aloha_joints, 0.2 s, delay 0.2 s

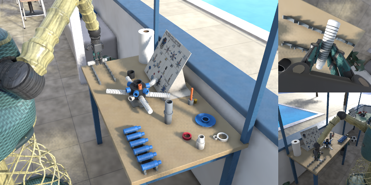R joints 122 -10 19 83 -17 -40 63, 818 49 894, 1 0 -100, 53 85 1, 27. Torso joints 673. Base. Camera -445 -1096 1775, 69 44 -57, 53 -85 -2
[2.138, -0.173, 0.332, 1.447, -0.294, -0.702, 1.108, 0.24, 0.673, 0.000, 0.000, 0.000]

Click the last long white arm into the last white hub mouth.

[2.280, -0.081, 0.315, 1.761, -0.352, -0.557, 1.033, 0.00, 0.673, 0.000, 0.000, 0.000]
